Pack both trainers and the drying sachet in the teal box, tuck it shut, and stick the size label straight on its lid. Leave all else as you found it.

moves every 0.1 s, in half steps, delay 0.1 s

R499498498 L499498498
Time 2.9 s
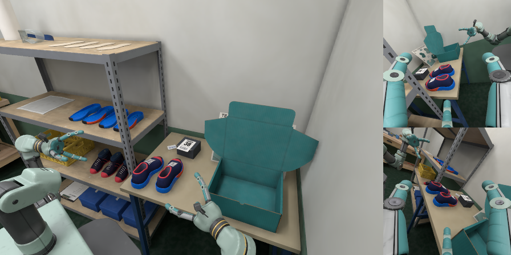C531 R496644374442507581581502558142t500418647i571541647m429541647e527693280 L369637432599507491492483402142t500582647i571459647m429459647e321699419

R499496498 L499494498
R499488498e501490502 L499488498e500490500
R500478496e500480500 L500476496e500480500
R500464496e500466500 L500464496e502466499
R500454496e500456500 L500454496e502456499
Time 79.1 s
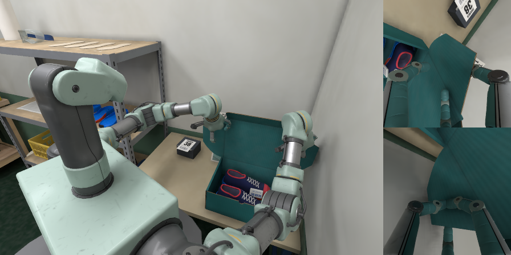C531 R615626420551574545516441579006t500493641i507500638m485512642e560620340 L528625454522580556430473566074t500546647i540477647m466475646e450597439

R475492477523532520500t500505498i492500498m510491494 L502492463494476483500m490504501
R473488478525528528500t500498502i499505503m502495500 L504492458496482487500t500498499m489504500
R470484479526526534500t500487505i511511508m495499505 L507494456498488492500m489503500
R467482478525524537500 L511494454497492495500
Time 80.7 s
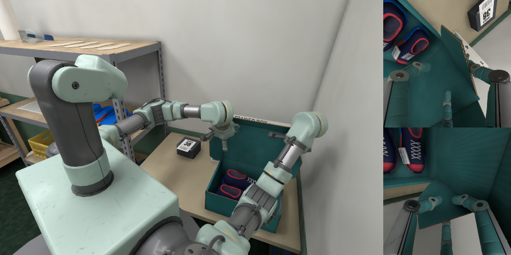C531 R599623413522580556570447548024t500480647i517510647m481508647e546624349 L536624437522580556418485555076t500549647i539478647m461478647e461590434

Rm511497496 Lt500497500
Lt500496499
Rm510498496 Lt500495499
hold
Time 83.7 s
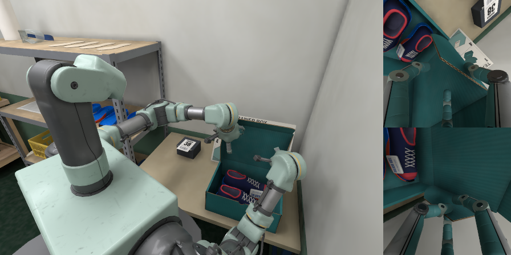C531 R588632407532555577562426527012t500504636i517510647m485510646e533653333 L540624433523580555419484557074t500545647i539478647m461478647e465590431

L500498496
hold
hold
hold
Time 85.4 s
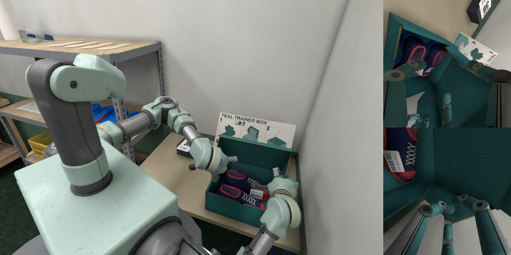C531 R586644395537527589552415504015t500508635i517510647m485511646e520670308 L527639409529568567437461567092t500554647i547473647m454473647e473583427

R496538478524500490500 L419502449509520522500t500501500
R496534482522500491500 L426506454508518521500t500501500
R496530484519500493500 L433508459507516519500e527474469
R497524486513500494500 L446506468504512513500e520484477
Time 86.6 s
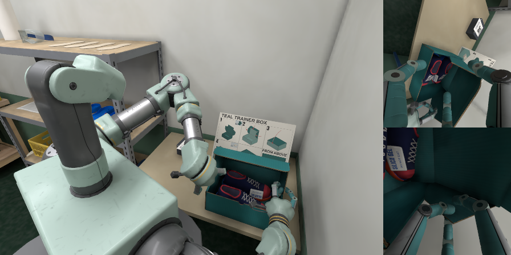C531 R586654390538506592545411487015t500508635i517510647m485512647e513675292 L512630385512576563439456565092t500554647i547473647m454473647e485557408

L565414483467450456500e473464509
L572430509473444460500e480478510
L575444525477440462500e487490509
L579460541478438464500e491506513
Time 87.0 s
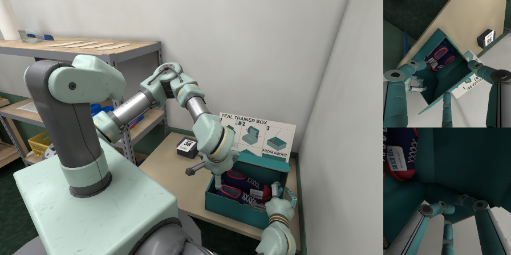C531 R586654390538506592545411487015t500508635i517510647m485512647e513675292 L524616380515585551415485550092t500554647i547473647m454473647e481549409

L578472555478438464500e494520519
L576486572477440467500e492534529
L569494582478444469500e491546536
L554500578480454474500
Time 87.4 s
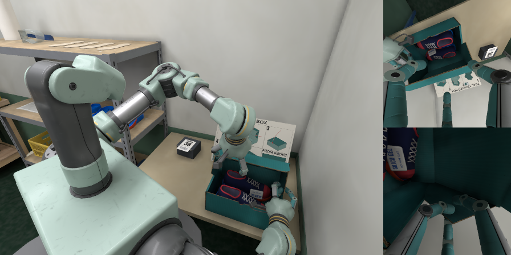C531 R586654390538506592545411487015t500508635i517510647m485512647e513675292 L537611388515588545402507517092t500554647i547473647m454473647e480550411

L539502565485466478500
L520502541491480487500
hold
hold
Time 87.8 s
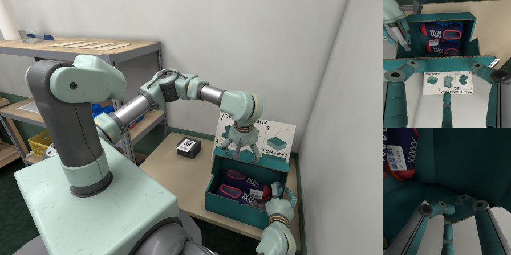C531 R586654390538506592545411487015t500508635i517510647m485512647e513675292 L545612399516590539402520493092t500554647i547473647m454473647e478556416

hold
hold
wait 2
R497496504 L496498500
hold
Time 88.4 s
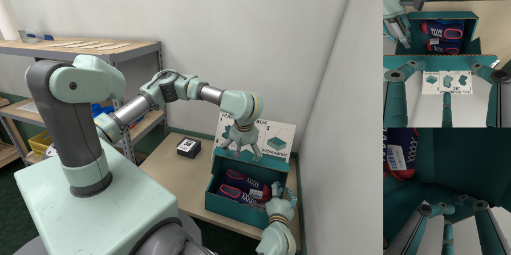C531 R586654390538506592545411487015t500508635i517510647m485512647e513675292 L546612400517590539403521492092t500554647i547473647m454473647e478557416

hold
hold
R496498502 L496510502
L497524504500498500500
L498542505498498501500
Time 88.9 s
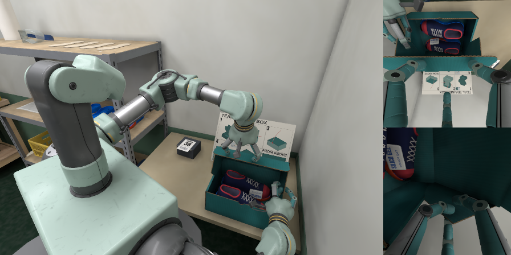C531 R586654390538506592545411487015t500508635i517510647m485512647e513675292 L546612400517590539403521492092t500554647i547473647m454473647e478557416

L499550507496498502500
L501554506495500503500
L499550507495500503500
L498534505
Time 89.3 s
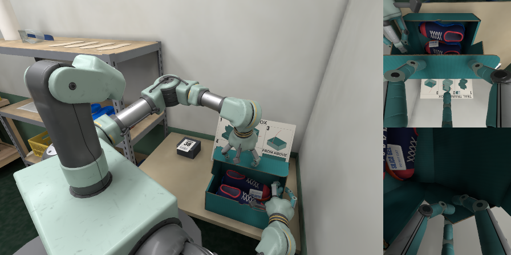C531 R586654390538506592545411487015t500508635i517510647m485512647e513675292 L546620401515591538403520491092t500554647i547473647m454473647e478562418

hold
hold
Li500501500
L497500499
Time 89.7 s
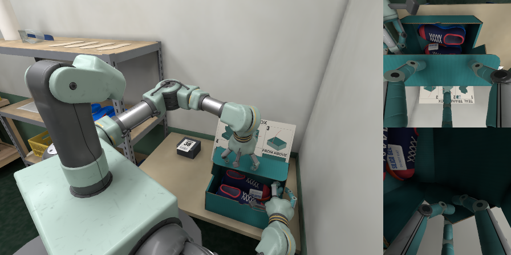C531 R586654390538506592545412487015t500508635i517510647m485511647e513675292 L546624402515592536402520491092t500554647i546472646m454473647e479566419

hold
Rt500502498m504496498
Rt500499500m501500500
Rt500498500i501501500m499501500
Rt500497500i503502500m498502500 Li501501501
Rt500496500i504502500m497502500
Rt500488503i507504500m493503500
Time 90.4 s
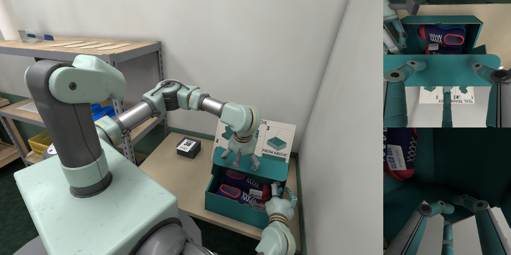C531 R586654391538506592545412487016t500506635i518510646m483512647e513675292 L546624401515592536402520491092t500554647i547473646m454473647e479566419

Rt500477509i511506500m488505499
Rt500476509i507504500m492503499
Rt500482507i502501500m497500500
Rt500490504i497499500m502498500
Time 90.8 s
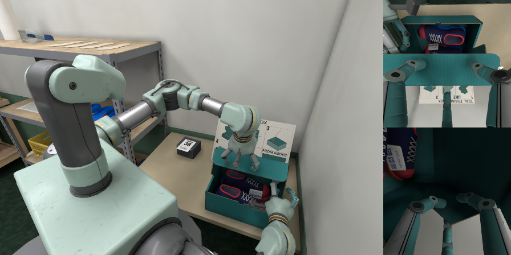C531 R585654391538506592545412487036t500485642i527516647m474516646e513675292 L546624402515592536402520491092t500554647i548473647m454473647e479566419

Ri495497500m504497500
Rt500497500
R492494488 Li499500500
R484488468t500499500
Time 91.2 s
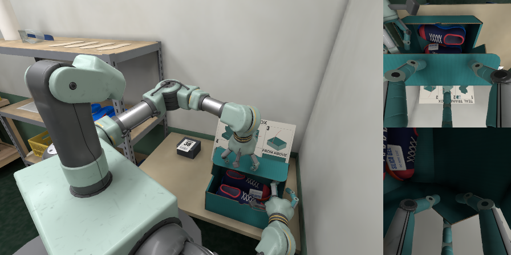C531 R586654391538506592545412487037t500475646i524514647m476514646e513675292 L546624401515592536402520491092t500554647i547473647m454473647e479566419

R474484444
R465478424
R461476412e469508433 L497506504500498500500
R458476407 L500522509
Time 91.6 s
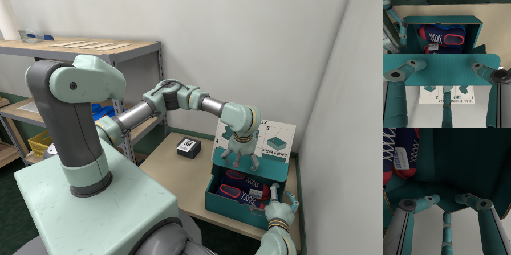C531 R582652383538506592545412487036t500474646i523513646m477513646e511676286 L546624401515592536402520491092t500554647i547473647m454473647e479566419

R458478402 L504538518498498501500i499500500e503548510
R456480401 L507548528495500503500
R459482409 L511548535491500504500
R465486421 L511544537489498505500i498499500
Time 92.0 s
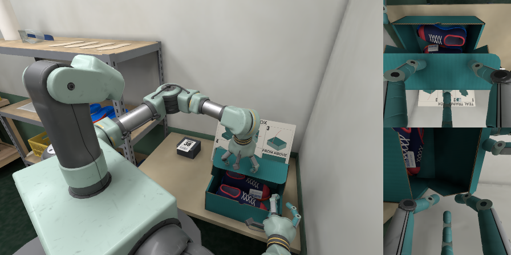C531 R576649367538506592545412487036t500474646i523513646m477513646e505677272 L547629403515593535402519490092t500554647i548474646m454473647e479571420

R475490445 L508534530491498504500
R485494470
R492496488 Li497498500
L498504505
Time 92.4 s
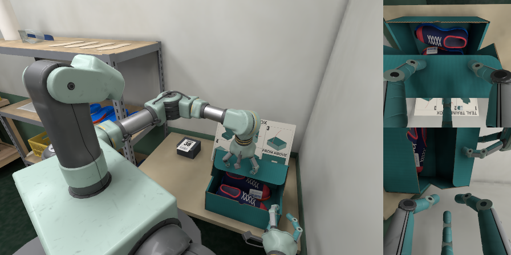C531 R571647356538506592545412487036t500474646i523513646m477513646e501675260 L549635407512595529402516489092t500554647i548474646m454473647e478577421

hold
hold
Li497498501
L496502502504498498500t500500499
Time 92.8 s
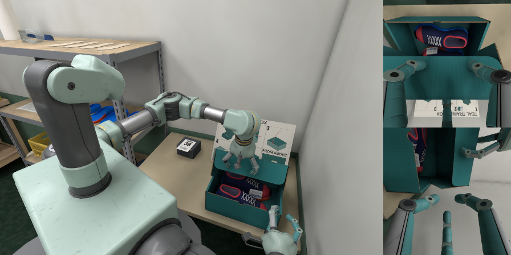C531 R571647356538506592545412487036t500474646i523513646m477513646e501675260 L549635408512595529402516489092t500554647i547473646m454473647e478578421

L491520491513498496500
L485542478524498490500
L480566465536500487500
L478580460543500483500t500500501
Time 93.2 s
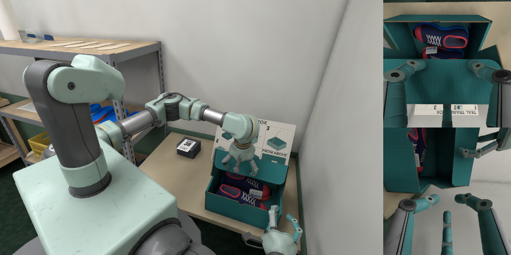C531 R571647356538506592545412487036t500474646i523513646m477513646e501675260 L548638406514593534402519490093t500554646i547472647m453473647e479578421

L478586460543500483500
L480586463541500484500e544544458
L482578473530498488500e535554463
Re498504510 L486570480i496501500e524554472
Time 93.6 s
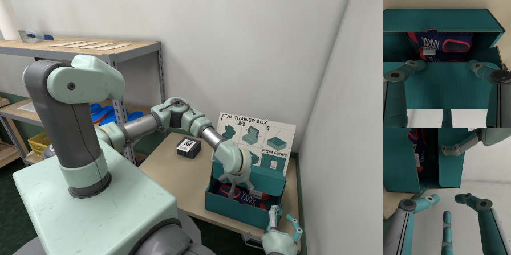C531 R571647356538506592545412487036t500474646i523513646m477513646e501675260 L545651400523581555405530496094t500554647i547471647m452472647e485583416

L489554487496498502500
L491542491479500508500
L490528489469500513500i495501500m504503500
L489520483467500514500t500497500i494503500m506504501
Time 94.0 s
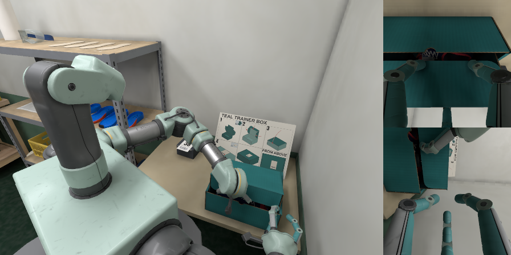C531 R571647356538506592545412487036t500474646i523513646m477513646e501675261 L544661397523578558405531497095t500554647i548473647m451471646e487591413

L486518471472498512500t500494500i492504500m509506501
L483522466479498508500m508505500
L482534464487500504500t500494499i493503499m510506499
L486544471492500502500t500504500i505497500m499500500
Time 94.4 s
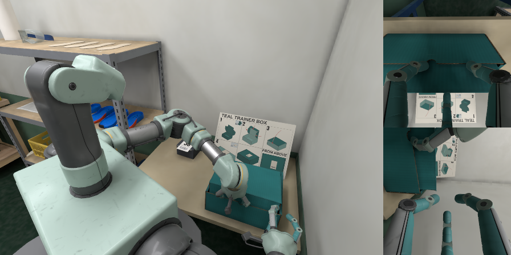C531 R571647356538506592545412487036t500474646i523513646m477513646e501675261 L542665394518588545403524492085t500550647i541476647m454473647e485594415

L488550479
L492548488t500506500
L495532494498500501500m499500500
Lm501501500
